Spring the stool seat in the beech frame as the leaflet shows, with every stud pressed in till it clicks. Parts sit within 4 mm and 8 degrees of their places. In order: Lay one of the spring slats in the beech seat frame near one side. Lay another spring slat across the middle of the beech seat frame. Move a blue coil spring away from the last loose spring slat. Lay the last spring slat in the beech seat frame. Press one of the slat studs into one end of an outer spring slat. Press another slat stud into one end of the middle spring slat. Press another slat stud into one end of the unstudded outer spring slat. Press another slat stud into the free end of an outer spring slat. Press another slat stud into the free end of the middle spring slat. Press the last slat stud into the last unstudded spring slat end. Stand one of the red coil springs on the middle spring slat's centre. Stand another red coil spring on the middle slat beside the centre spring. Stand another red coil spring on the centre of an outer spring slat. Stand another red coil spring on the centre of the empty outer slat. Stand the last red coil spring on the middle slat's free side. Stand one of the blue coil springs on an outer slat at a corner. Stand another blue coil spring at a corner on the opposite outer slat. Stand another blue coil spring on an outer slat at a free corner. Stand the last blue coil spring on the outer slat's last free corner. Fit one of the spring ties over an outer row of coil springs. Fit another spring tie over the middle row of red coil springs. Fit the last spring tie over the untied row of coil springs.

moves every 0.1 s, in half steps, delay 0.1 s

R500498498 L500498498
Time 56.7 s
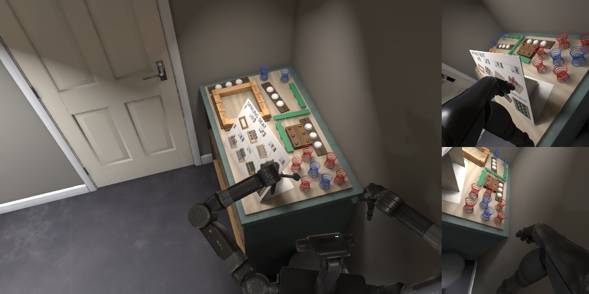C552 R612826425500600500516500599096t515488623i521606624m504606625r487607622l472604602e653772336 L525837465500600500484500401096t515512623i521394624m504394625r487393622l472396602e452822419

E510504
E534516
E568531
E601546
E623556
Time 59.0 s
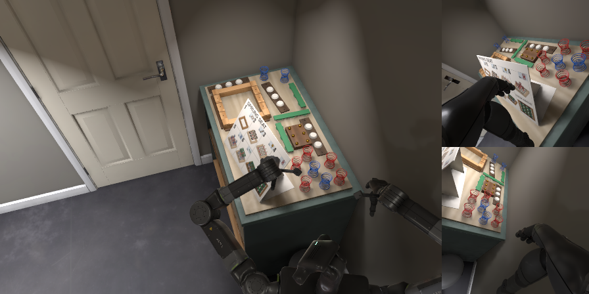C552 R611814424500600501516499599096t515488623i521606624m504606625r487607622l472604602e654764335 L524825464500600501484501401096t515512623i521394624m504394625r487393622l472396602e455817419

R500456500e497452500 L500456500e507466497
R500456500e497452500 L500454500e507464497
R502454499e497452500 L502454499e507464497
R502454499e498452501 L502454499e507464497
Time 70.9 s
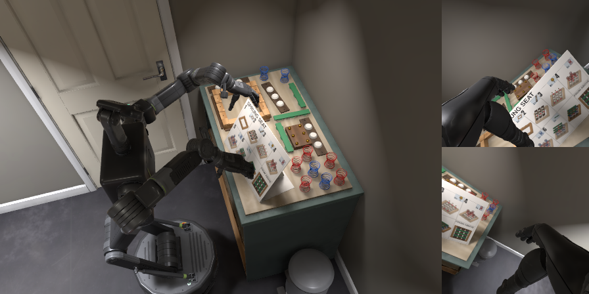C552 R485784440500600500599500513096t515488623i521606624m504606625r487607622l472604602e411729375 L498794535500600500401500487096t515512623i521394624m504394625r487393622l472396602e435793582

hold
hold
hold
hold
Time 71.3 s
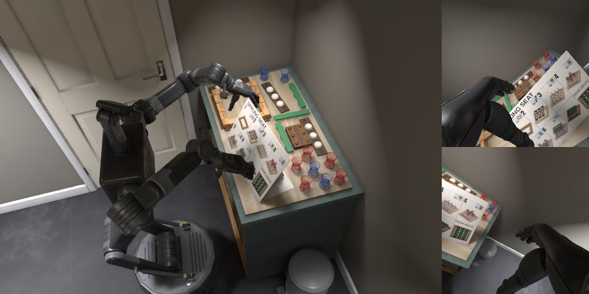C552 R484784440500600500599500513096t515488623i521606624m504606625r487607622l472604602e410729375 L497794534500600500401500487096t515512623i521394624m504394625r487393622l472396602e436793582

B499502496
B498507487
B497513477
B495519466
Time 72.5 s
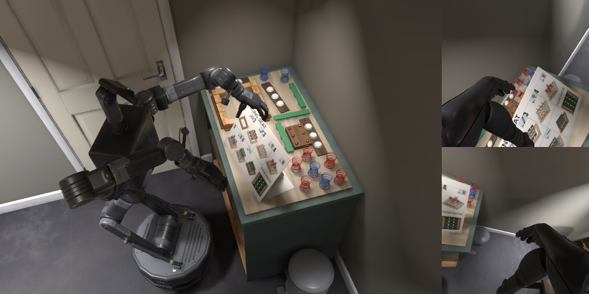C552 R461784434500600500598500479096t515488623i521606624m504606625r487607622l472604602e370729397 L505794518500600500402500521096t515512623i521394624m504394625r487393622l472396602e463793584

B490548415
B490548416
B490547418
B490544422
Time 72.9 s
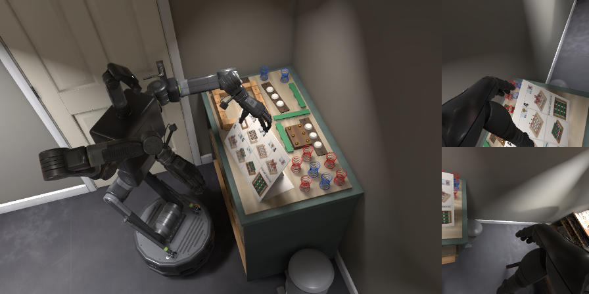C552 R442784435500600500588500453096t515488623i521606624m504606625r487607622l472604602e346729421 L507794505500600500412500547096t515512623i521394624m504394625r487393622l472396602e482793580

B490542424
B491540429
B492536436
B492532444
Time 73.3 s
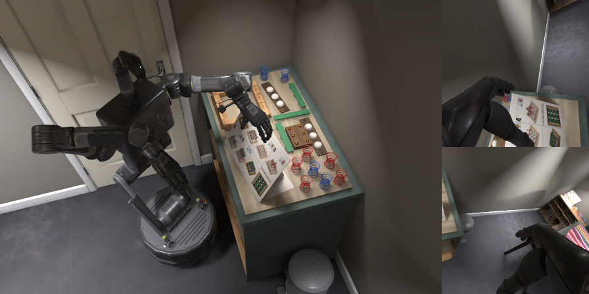C552 R427784440500600500576500436096t515488623i521606624m504606625r487607622l472604602e331729447 L506794494500600500424500564096t515512623i521394624m504394625r487393622l472396602e498793573

B493527453
B495522461
B496517470
B497510481
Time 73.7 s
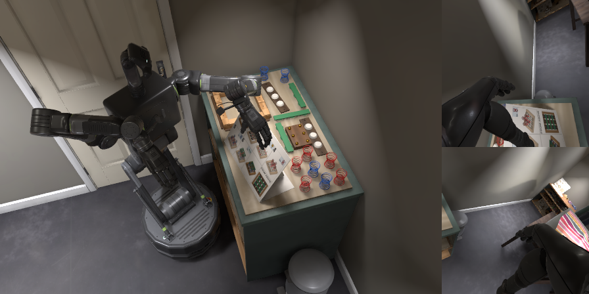C552 R420783445500600500567500426096t515488623i521606624m504606625r487607622l472604602e324729466 L505794488500600499433500574096t515512623i521394624m504394625r487393622l472396602e507793566

B498505491
hold
hold
hold
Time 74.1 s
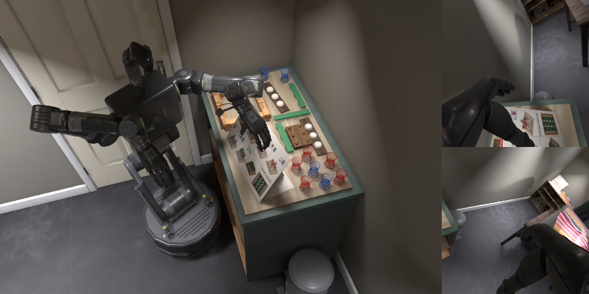C552 R418784445500600500565500424096t515488623i521606624m504606625r487607622l472604602e322729471 L504794486500600500435500576096t515512623i521394624m504394625r487393622l472396602e509793564

hold
hold
hold
Li499500500m500513500r500505501
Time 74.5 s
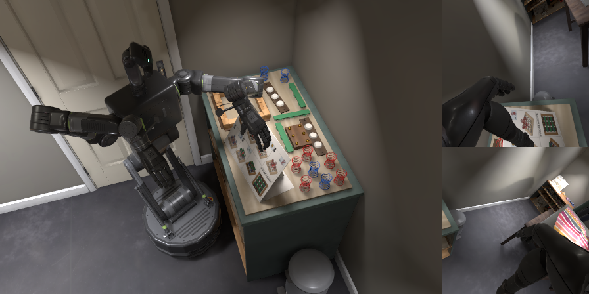C552 R418784445500600500565500424096t515488623i521606624m504606625r487607622l472604602e323729471 L504794486500600500435500576096t515512623i521394624m504394625r487393622l472396602e509793564

Li497500500m500539491r500528499l501515506
Li495500500m501556468r501560478l505546502
Li495500500m502546454r502558452l507563477
Lm502522460r504533448l506546454
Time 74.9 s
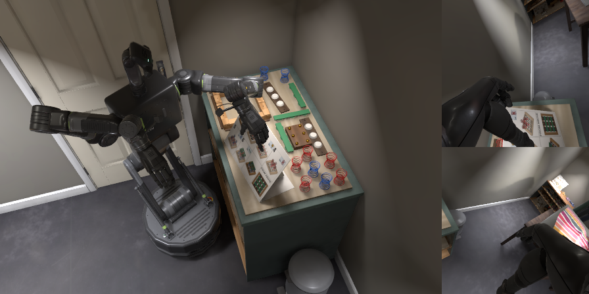C552 R418784445500600500565500424096t515488623i521606624m504606625r487607622l472604602e323729471 L504794486500600500435500576077t515512623i517395624m505445605r486442611l474429608e509793564

Ll503518458
Ll500500480
Ll501500497
Lr500500499l501500498
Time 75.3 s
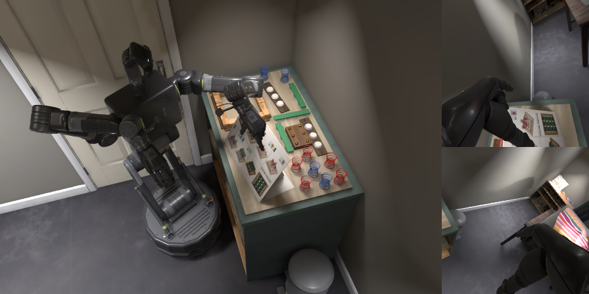C552 R418784445500600500565500424096t515488623i521606624m504606625r487607622l472604602e323729471 L504794486500600500435500576072t515512623i515395624m506456574r490460567l479462562e509793564

hold
Ll500499497
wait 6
L505504527500496500500t500495502i500510502e510492534
L514512556500492500500t500490501i500516500e512482574
L523522590498486502500t500489501i500516497e515492611
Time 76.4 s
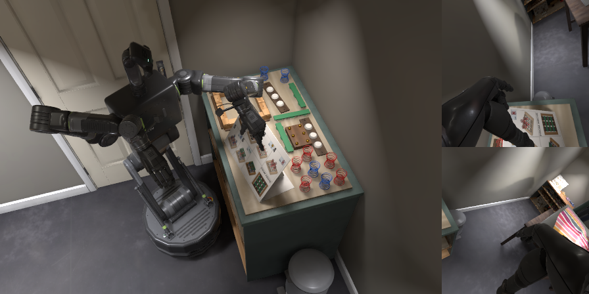C552 R418784445500600500565500424096t515488623i521606624m504606625r487607622l472604602e323729471 L504795487500600500434500575070t515511623i515397624m506456574r490460566l479461560e510793566

L528526609497484504500t500489500i500509494e510506620
L532530622497482504500t500490495i500504494
L534530623498480502500t500491497i500503499
L532532622500480502500t500486501i501514497m500500498r500500498l500500498
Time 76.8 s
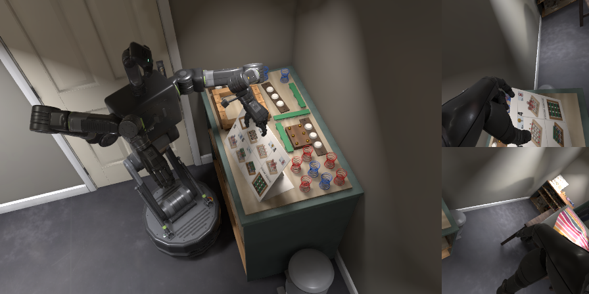C552 R418784445500600500565500424096t515488623i521606624m504606625r487607622l472604602e323729471 L510800507499600498427500568046t515496624i515414620m506456574r490460566l479461560e511793589

L530532620499478504500t500502500i500500499m499500500r500500499l501500500
L530532620499478504500t500500496i500497500m500500501l500500501
L532532620497476504500t500494499i500503500m500500499r500500499l500500499
L534530623498476502500t500503499i500497500m501500500r500500501l500500501
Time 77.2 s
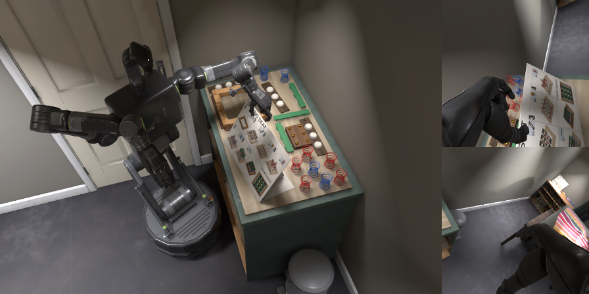C552 R418784445500600500565500424096t515488623i521606624m504606625r487607622l472604602e323729471 L516807531497600496417500556039t516491622i515418618m506456574r490460565l479461559e505796616

L532532622498476502500t500502498i500498500
L530532620498474502500t497504496i499494500m500500501
L530532618497474504500t499501497
L532530618497474504500t500501498
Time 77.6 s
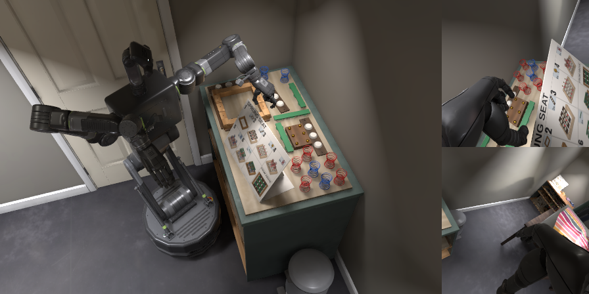C552 R418783446500600500565500424096t515488623i521606624m504606625r487607622l472604602e323729470 L523814556497600493409500541039t515491619i515416619m507456574r490460566l479461560e487791642

L534530621498474502500e395480568
L532532618498472502500e404490555
L532532618496472501500e412496542
L534532621496472501500
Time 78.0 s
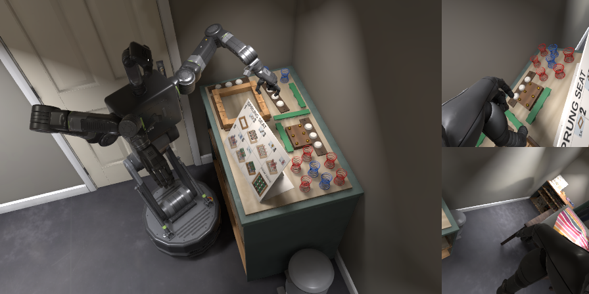C552 R418784446500600500565500424096t515488623i521606624m504606625r487607622l472604602e323729470 L529820580496599490403499524041t515491617i515415618m506456574r490460566l479461560e466787657

L534532619498474500500
L532534618498474500500
L533536616498474500500
L531542614498474502500e459512512
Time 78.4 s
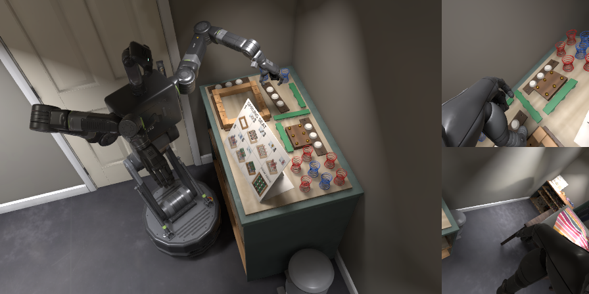C552 R418783446500600500565500424096t515488623i521606624m504606625r487607622l472604602e323729470 L536827604498599487400499506041t515491617i515415618m506456574r490460566l479461560e452786662

L530552610498474500500e474518507
L529564603498476500500
L526576597498476500500
L523590584498478500500
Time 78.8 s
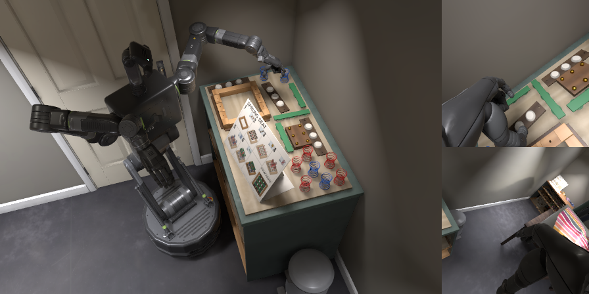C552 R418783446500600500565500424096t515488623i521606624m504606625r487607622l472604602e323729470 L542838627500599484401498489041t515492617i515415618m506456574r490460566l479461560e446789664

L519600569498478500500
L516610554498480498500e515534499
L512614541498482498500e519542497
L507610526498486498500
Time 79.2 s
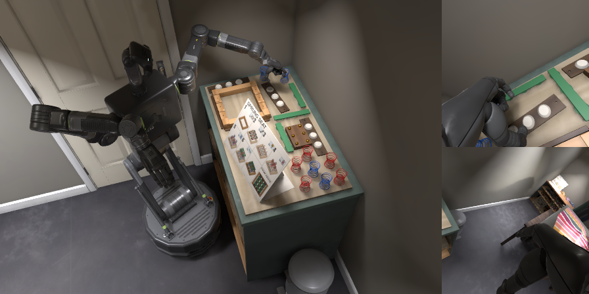C552 R418783446500600500565500424096t515488623i521606624m504606625r487607622l472604602e323729470 L545855641501598483403497476041t515492617i515415618m506456574r490460566l479461560e447793664

L505600515498488500500
L503584507500490500500
L500568502500492500500
L498538498
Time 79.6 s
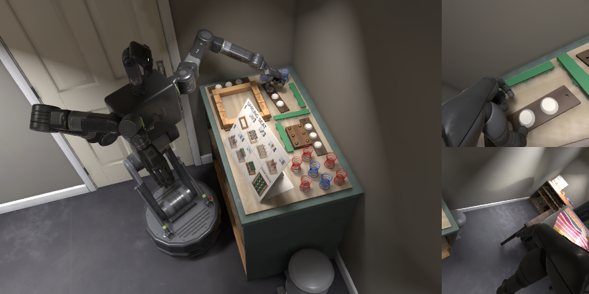C552 R418783446500600500565500424096t515488623i521606624m504606625r487607622l472604602e323729470 L547878647504598481406497466041t515492617i515415618m506456574r490460566l479461560e451800663

hold
L501498496
hold
hold
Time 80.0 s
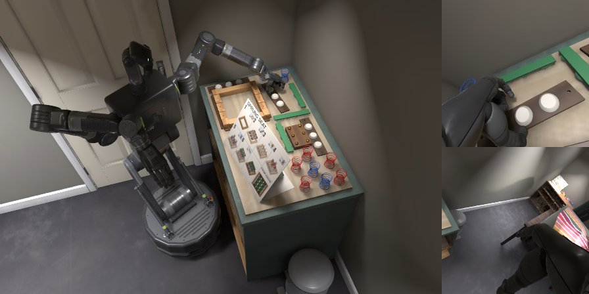C552 R418783446500600500565500424096t515488623i521606624m504606625r487607622l472604602e323729470 L547883647504598481407497465041t515492617i515415618m506456574r490460566l479461560e452802662

hold
hold
L499496496
L499496494
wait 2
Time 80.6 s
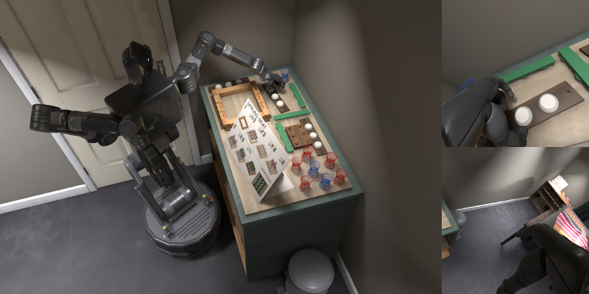C552 R418783446500600500565500424096t515488623i521606624m504606625r487607622l472604602e323729470 L547883647504598481407497465041t515492617i515415618m506456574r490460566l479461560e452802662

hold
L498518498
L496538497502498500500e503528496
L497546495e507528495
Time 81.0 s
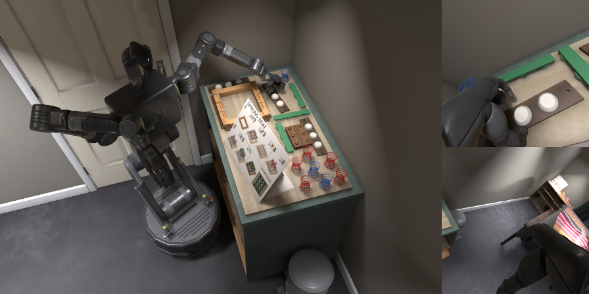C552 R418783446500600500565500424096t515488623i521606624m504606625r487607622l472604602e323729470 L547886647504598481407497464041t515492617i515415618m506456574r490460566l479461560e453802662

L499536496e507522495
L500526498
L500518498
L498512498
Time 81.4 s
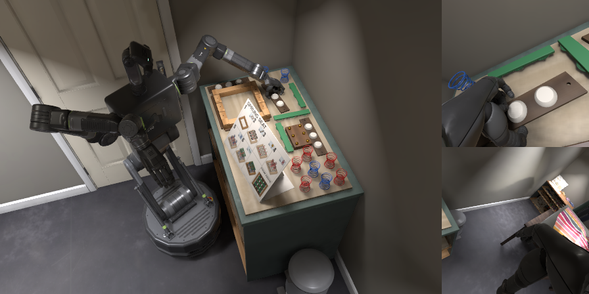C552 R418783446500600500565500424096t515488623i521606624m504606625r487607622l472604602e323729470 L547893646504598482407497464041t515492617i515415618m506456574r490460566l479461560e454807661

L498508498i501499500
L498508498
hold
hold
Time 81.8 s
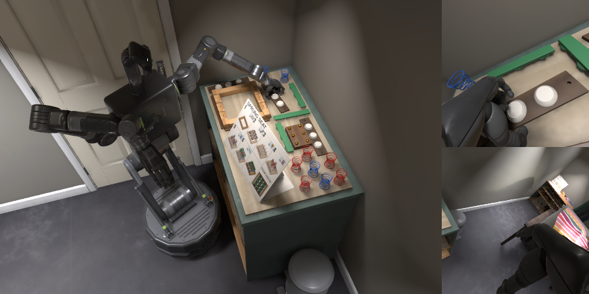C552 R417783445500600500565500424096t515488623i521606624m504606625r487607622l472604602e323729470 L547894647505598482407498464041t515492617i515415617m506456574r490460566l479461560e455808661

L498512498t500495493i501505493
L498516498
L498516498t500495493i500505493
Lt500498499i499500500
L498506498t500493502i501508501m500500499r500500498l500500498
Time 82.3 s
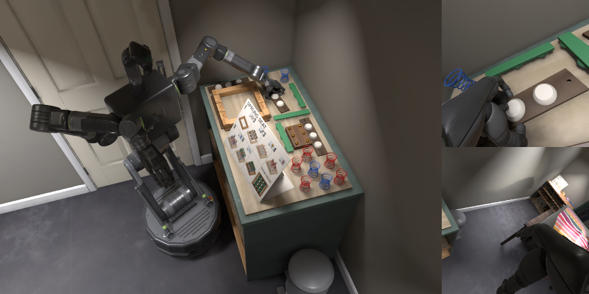C552 R418783446500600500565500424096t515488623i521606624m504606625r487607622l472604602e323728470 L547895646505598482407498464034t516487610i516419610m506456574r490460566l479461560e455808661

Lt500486500i502515499m500500497r500500497
Lt501480498i503521496l501500497
Lt501480497m500500497r500500497l501499497
Lt501480496i503519494m500500497r500500497
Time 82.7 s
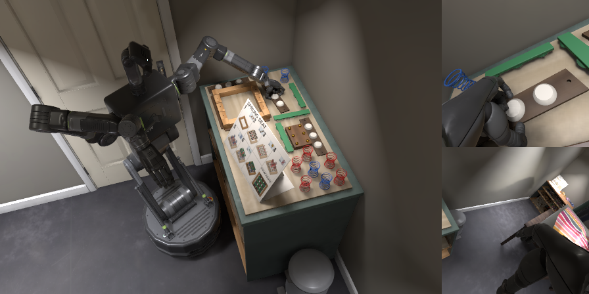C552 R417783445500600500565500424096t515488623i521606624m504606625r487607622l472604602e323728470 L547895646505598482407498464032t516486611i516421611m506456572r490460564l479461558e455808661

L498506500m500500497r500500497l501500498
L498502500m500500497r500500497l500500498
L498496500
L498484498m500500497r500499497l500500498
L498474498
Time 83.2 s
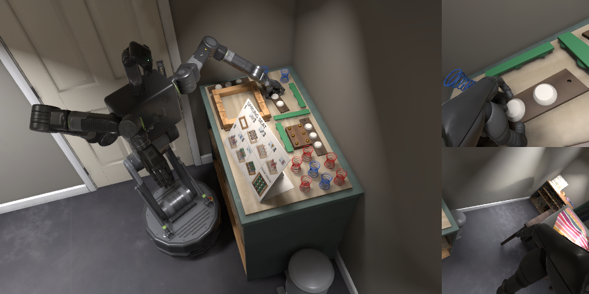C552 R418783446500600500565500424096t515488623i521606624m504606625r487607622l472604602e323729470 L547895646504598482407497464032t516486610i516422611m506456567r490460559l479460554e455808661

L498464498m500500497r500499498l500499498
L500454498
L498450498
L499454496t503480494m500499498r499499499l500499499
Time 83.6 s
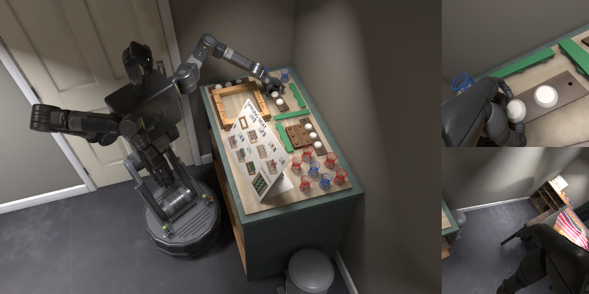C552 R418783446500600500565500424096t515488623i521606624m504606625r487607622l472604602e323729470 L547889647504598482407497464031t515485611i516423611m506456564r490459557l478459552e454805662

L501470496
hold
Lr500498499
hold
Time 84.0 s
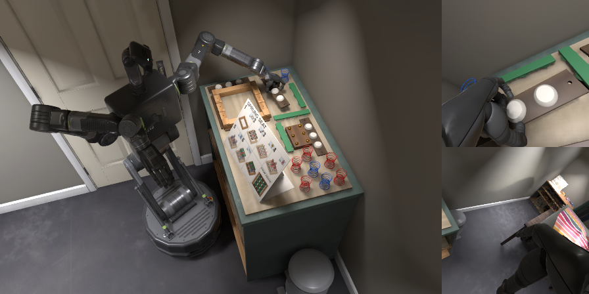C552 R418783446500600500565500424096t515488623i521606624m504606625r487607622l472604602e323729470 L547883646504598482407497464031t516485611i516423611m506455562r490458556l478458551e452802662

hold
L484482487500516500500
Re498500502 L468470476500530502500e476470508
Re498500502 L457468469500540502500e470466508
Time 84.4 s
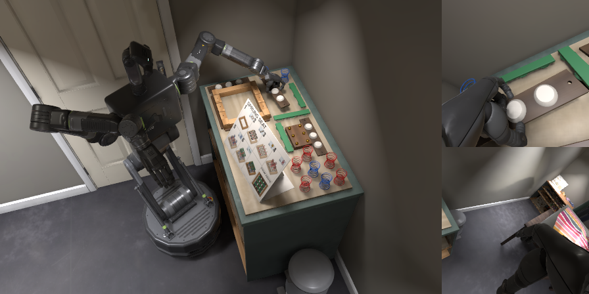C552 R418783446500600500565500424096t515488623i521606624m504606625r487607622l472604602e323729470 L546883646504598482406497467031t516485611i516423611m506455562r490457556l478458551e452801663

L455478467500542502500
L457486467500540502500
L459490468500540502500
L461492468500540502500
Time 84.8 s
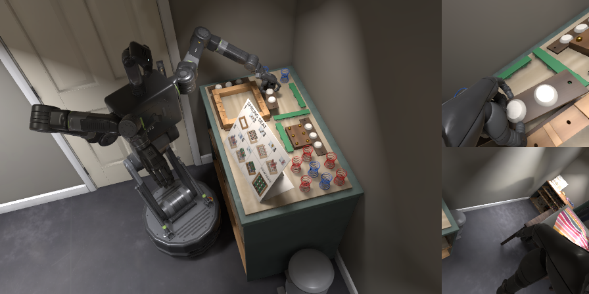C552 R417783446500600500565500424096t515488623i521606624m504606625r487607622l472604602e323729470 L537878640497598482400496493031t516485611i516423611m506455562r490457556l478458551e446795664

L459492468500542502500
L457492467499546504500
L455492467499548504500
L455492467502550502500
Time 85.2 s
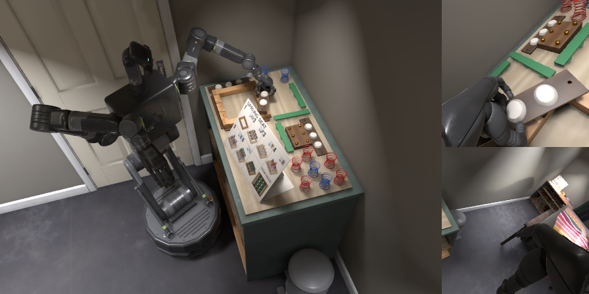C552 R418783446500600500565500424096t515488623i521606624m504606625r487607622l472604602e323729470 L529877634491598483403495522031t516485611i516423611m506455562r490457556l478458551e441797665

L456492465502550502500
L458492465502550502500
L456492465501552504500
L456490465502552502500
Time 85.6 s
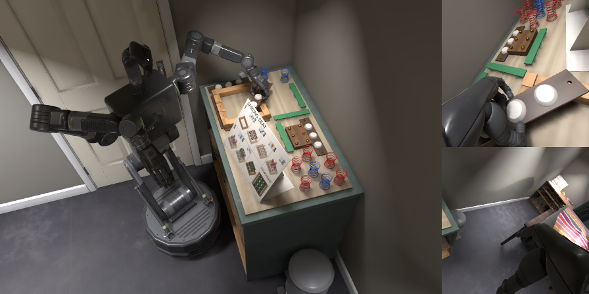C552 R418783446500600500565500424096t515488623i521606624m504606625r487607622l472604602e323729470 L520876628484598488416493553031t516485611i516423611m506455562r490457556l478458551e438802665

L454492465502550502500
L452492462502550502500
L449494460502550502500e504504499
L447498459504550503500e500506500
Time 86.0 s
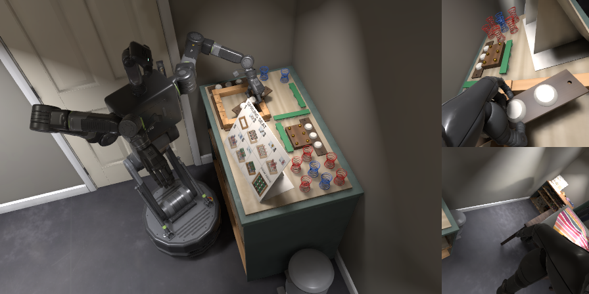C552 R418783446500600500565500424096t515488623i521606624m504606625r487607622l472604602e323729470 L511875622480598496439491579031t516485611i516423611m506455562r490457556l478458551e437803665

L446506461504548503500e506504499
L455520467502542502500
L466528473502534502500
L483520484502520500500
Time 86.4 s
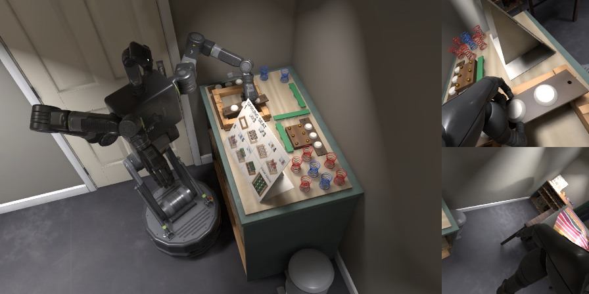C552 R418784446500600500565500424096t515488623i521606624m504606625r487607622l472604602e323729470 L500877615479598504468489594031t516485611i516423611m506455562r490457556l478458551e439804665

hold
L500498498500500500500
L500498498i501517495
hold
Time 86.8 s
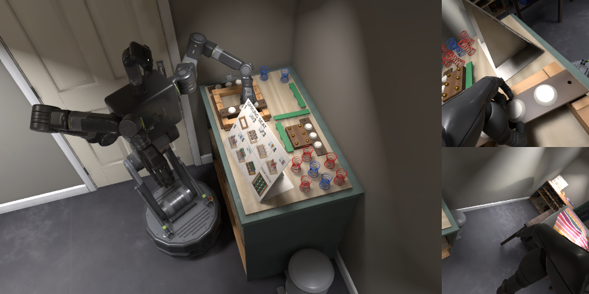C552 R418783446500600500565500424096t515488623i521606624m504606625r487607622l472604602e323729470 L498880614479598507477488597031t516485611i516423611m506455562r490457556l478458551e441804665

L500500498506500503500
L500506500515500507500
L500510498519500508500
L501512496515500505500
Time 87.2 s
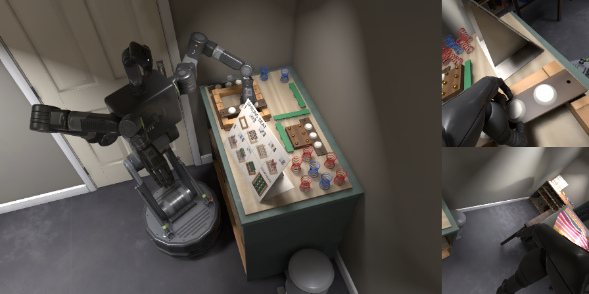C552 R418783446500600500565500424096t515488623i521606624m504606625r487607622l472604602e323729470 L498880614478597509477486596032t516485611i515423610m506455562r490457556l478458551e443803664

L499512496
L498510498504500499500
L499508496
L502504492
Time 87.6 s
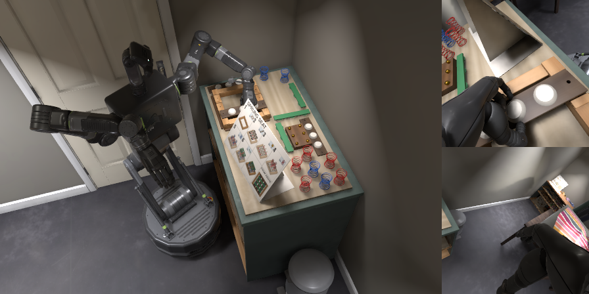C552 R418783446500600500565500424096t515488623i521606624m504606625r487607622l472604602e323729470 L498883614475595518477477595032t516485611i515423610m506455562r490457556l478458551e447801664

L502502490498500500500
L501500494492500498500
L500500498488498498500
L500502500488498498500
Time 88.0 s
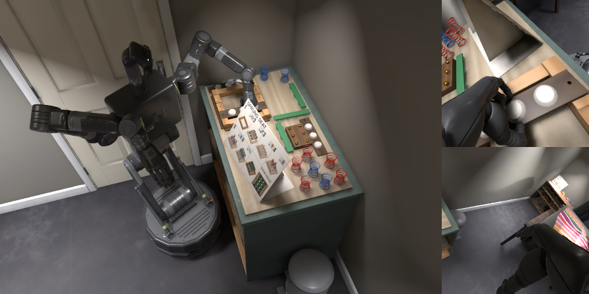C552 R418783446500600500565500424096t515488623i521606624m504606625r487607622l472604602e323729470 L498884613475595517477477595032t515486611i516423610m506455562r490457556l478458551e447802664

L500500500492500498500
hold
hold
hold
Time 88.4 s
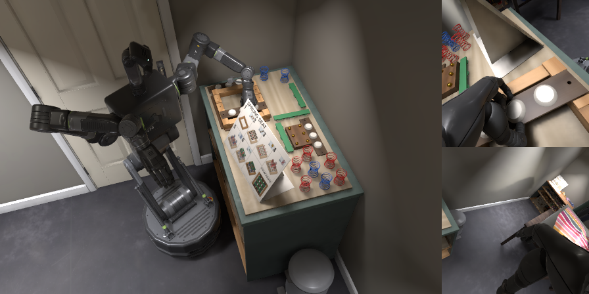C552 R418783446500600500565500424096t515488623i521606624m504606625r487607622l472604602e323729470 L498885614477597510477485596032t515486611i516423610m506455562r490457556l478458551e444804664

L498496498t501489498i501508499
L498494498t499500500i500501500
L500492498t500501502i500499502
L500490498t500502503i500499503
L500490498t499502505i500498505
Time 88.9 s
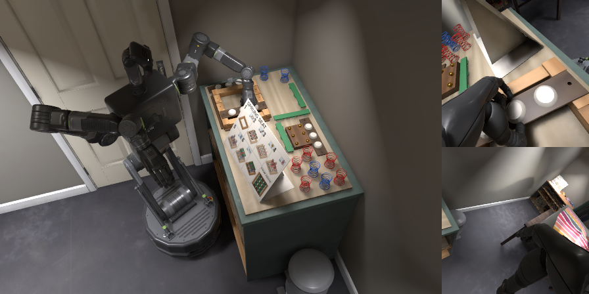C552 R418783446500600500565500424096t515488623i521606624m504606625r487607622l472604602e323729470 L498884614477597510477484596033t515487612i515422611m506455562r490457556l478458551e444804664

L500488498t500502503i500498504
L503474496500498500500t501501502
L512460492498496498500t501501501i500498502m500501503r500502502l500501502
L542458482499490496500t500502500i500497501m500501506r500501504l501502503
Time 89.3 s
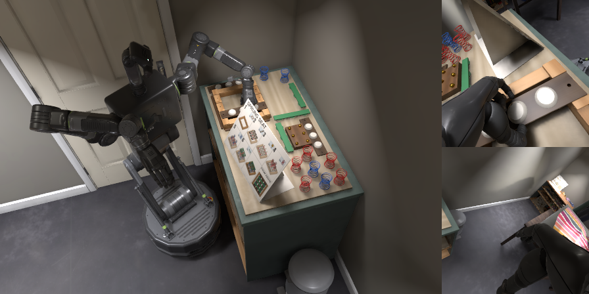C552 R418783446500600500565500424096t515488623i521606624m504606625r487607622l472604602e323729470 L499881614477597510477485596036t515489616i515419616m506455562r490457556l478458551e444803664

L577468472499482496500m500500507r500502507l501502506e545506490
L609482462497476493500i500498500m500500506l500501503e569514483
L622496458498472491500m500500506r500500504l500500502e578512476
L627504455498468489500t500501500r500500502l500500502e585508470
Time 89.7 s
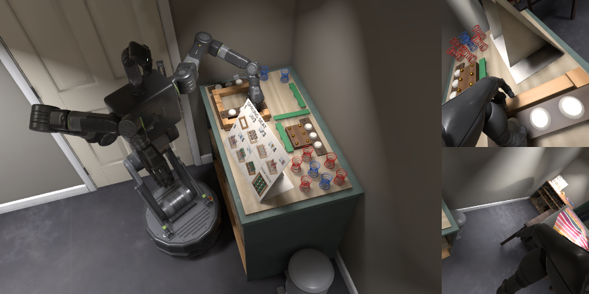C552 R418783446500600500565500424096t515488623i521606624m504606625r487607622l472604602e323728470 L512875609479598506466487593039t515490616i515416618m506456570r490459562l478460556e451803663

L624506457498466487500r500500502
L622508456500464488500m500500501
L622506456501464486500r500500502l501500501
L625508455501464486500r500501501l501500501
